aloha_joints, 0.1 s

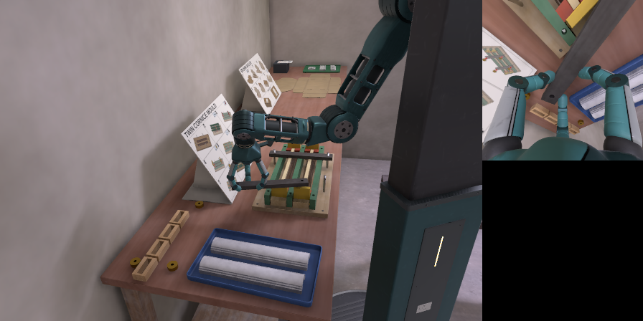R joints -82 21 83 -41 -104 -95, 204 397 115, 0 0 -100, -97 23 0, 47, tips 0 -23 153, 32 18 152, -32 18 151. Torso joints 829. Base. Camera -705 604 701, 86 -18 -47, -24 -97 -8
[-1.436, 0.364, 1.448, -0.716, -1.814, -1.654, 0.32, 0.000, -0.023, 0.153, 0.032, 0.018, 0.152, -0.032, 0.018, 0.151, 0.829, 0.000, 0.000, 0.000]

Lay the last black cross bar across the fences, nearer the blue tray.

[-1.418, 0.303, 1.556, -0.708, -1.731, -1.835, 0.22, 0.000, -0.003, 0.143, 0.024, 0.014, 0.149, -0.025, 0.015, 0.150, 0.829, 0.000, 0.000, 0.000]
